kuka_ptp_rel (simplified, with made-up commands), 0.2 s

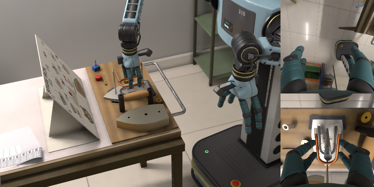R joints 104 39 -117 97 -81 71 152, 493 -174 74, 0 0 -100, 16 99 0, 56, tips 19 -35 131, 19 38 131, -19 37 131, -19 -36 131. L joints 149 76 -130 102 106 -105 113, 412 410 277, 0 0 -100, 0 -100 0, 112, tips 19 66 131, 19 -66 131, -19 -66 131, -19 66 131. Torso joints 581. Base. Camera 1033 1129 1057, -32 -73 -60, -90 44 -6

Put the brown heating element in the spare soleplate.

R: PTP_REL {A1 -1.05, A2 -0.30, A3 -0.39, A4 -0.40, A5 -0.73, A6 -1.01, A7 0.11}
R: GRIP(41.5)
